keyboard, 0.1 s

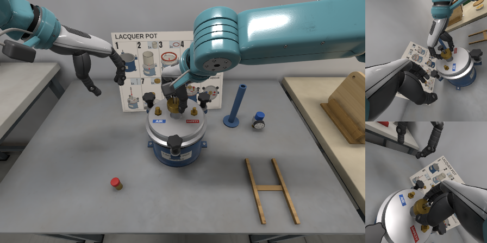R -19 308 324, 0 100 -1, -52 0 86, 38, tips 14 19 124, 21 73 125, 4 72 125. L -177 246 322, 0 100 0, -70 0 -72, 42, tips 15 -18 125, 21 -75 125, 4 -75 125. Base. Head 0 50. Camera 1280, 0 77 64, 100 0 0

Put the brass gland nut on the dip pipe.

R> w1 e11 x15
